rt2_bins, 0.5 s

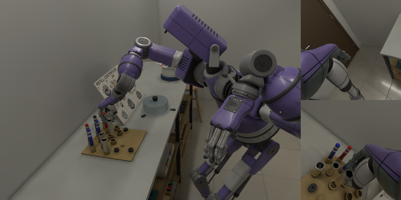R 569 -176 154, 1 0 -100, 88 -48 1, 22, tips 15 28 124, 24 65 126, 5 65 125, -10 42 57. L 330 400 340, 0 0 -100, -92 -39 0, 96, tips 15 12 123, 21 -106 124, 4 -106 125, -13 -107 122. Base. Camera 634 806 731, -25 -86 -45, -95 31 -7

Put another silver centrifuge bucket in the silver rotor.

0 128 128 155 128 128 128 234 127 128 128 128 128 128 128 128 128 128 129 127 128 128 128 128 128 128 0 128 128 128 128 128 128 128 128 128 128 128 128 128 128 128
